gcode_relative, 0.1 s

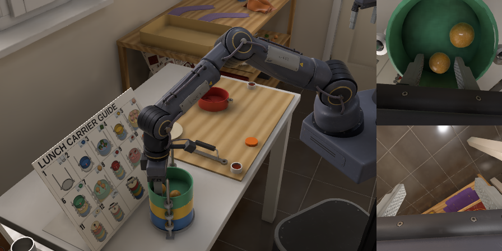R 403 -305 279, 0 0 -100, 0 100 0, 110. L 95 773 115, 0 0 -100, -86 52 0, 48. Base. Camera -680 1099 918, 72 -39 -58, -48 -88 -1

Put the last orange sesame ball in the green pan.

T2 G91 G1 X0.9 Y-0.1 Z13.5
